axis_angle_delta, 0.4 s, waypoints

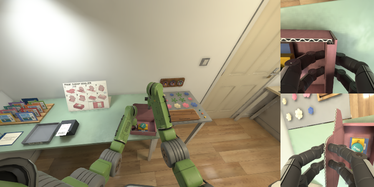R 619 -49 244, 38 0 -93, -93 0 -38, 0, tips 18 -6 147, 18 8 146, -18 8 146, -18 -6 146. L 549 112 16, 7 5 -100, -1 100 5, 3, tips 18 9 146, 18 -10 144, -18 -10 145, -18 9 146. Base. Camera 113 5 800, 76 5 -65, 6 -100 0

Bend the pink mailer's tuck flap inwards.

right position: -0.4 0.0 -0.4; rotation: 0.01 -1.00 0.00 18.3; thumb: 0.0 2.1 -1.2; index: 0.0 -3.0 -1.7; middle: 0.0 -2.7 -1.5; ring: 0.0 2.6 -1.6
left position: -0.2 0.1 -1.3; rotation: 0.65 0.75 -0.14 0.4; gripper: 0.1; thumb: 0.0 -2.1 -1.1; index: 0.0 2.4 -1.2; middle: 0.0 2.7 -1.5; ring: 0.0 -2.7 -1.5
base: 0.0 0.0 0.0
